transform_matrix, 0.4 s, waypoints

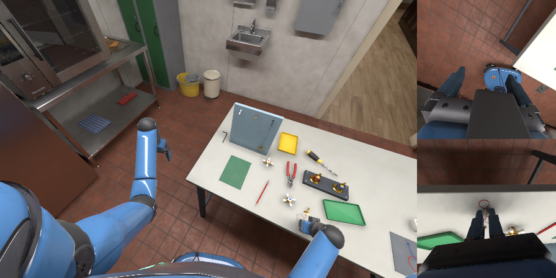R 368 -400 16, 38 -5 -92, 12 99 0, 15. L 545 330 162, 0 0 -100, 0 -100 0, 94. Base. Camera 105 12 895, 62 10 -78, 15 -99 0
right matrix: -0.915 0.120 0.385 0.368 0.110 0.993 -0.049 -0.400 -0.388 -0.002 -0.922 0.016; gripper: 0.015
left matrix: 1.000 0.000 0.000 0.545 0.000 -1.000 0.000 0.330 0.000 0.000 -1.000 0.162; gripper: 0.094
base: 0.000 0.000 0.000

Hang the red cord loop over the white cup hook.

right matrix: -0.915 0.120 0.384 0.368 0.109 0.993 -0.049 -0.400 -0.387 -0.003 -0.922 0.015; gripper: 0.006
